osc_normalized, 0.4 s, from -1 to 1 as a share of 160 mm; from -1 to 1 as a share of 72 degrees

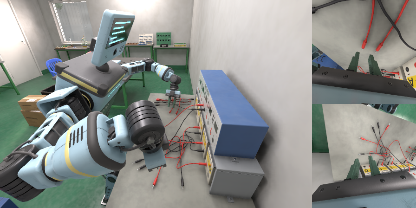R 475 -429 1066, 3 34 -94, -38 88 30, 28. L 497 237 860, -12 -52 -85, 97 -24 1, 28. Base. Camera 529 -728 1444, -13 85 -51, 99 14 -3

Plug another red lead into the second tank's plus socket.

[0.000, 0.000, 0.000, 0.000, 0.000, 0.000, 0.50, -0.014, 0.018, -0.115, -0.027, 0.004, -0.022, 0.49, 0.000, 0.000, 0.000]
